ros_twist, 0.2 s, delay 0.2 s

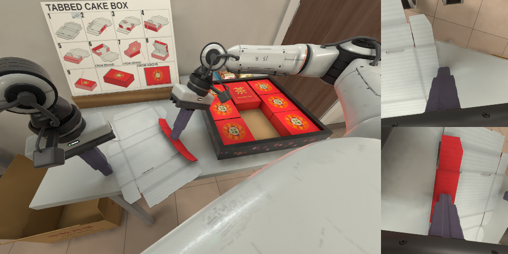R 415 -152 26, -2 51 -86, -4 86 51, 0. L 404 63 30, 0 0 -100, -5 100 0, 0. Base. Head -32 48. Camera 137 -41 396, 57 -35 -74, -53 -85 0

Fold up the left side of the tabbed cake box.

right_twist: {linear: {x: 0.000, y: 0.000, z: 0.000}, angular: {x: 0.00, y: 0.00, z: 0.00}}
right_gripper: {position: 0.000}
left_twist: {linear: {x: 0.003, y: 0.012, z: -0.041}, angular: {x: 0.00, y: 0.00, z: -0.02}}
left_gripper: {position: 0.000}
cmd_vel: {linear: {x: 0.000, y: 0.000}, angular: {z: 0.00}}
head: {pan: 0.00, tilt: 0.00}
